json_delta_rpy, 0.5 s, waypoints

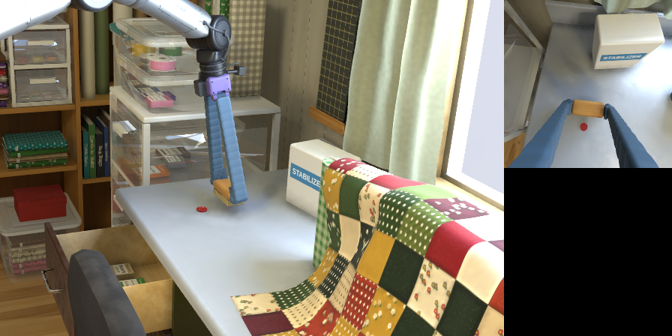R 503 -897 65, -1 -17 -98, -100 1 1, 109. Camera -1099 -169 775, 84 -42 -35, -42 -90 6

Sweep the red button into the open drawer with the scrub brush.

{"arm": {"position": {"x": 4.8, "y": -0.5, "z": -6.1}, "rotation": {"roll": -0.4, "pitch": -0.4, "yaw": 0.6}, "grip": 0.52}}
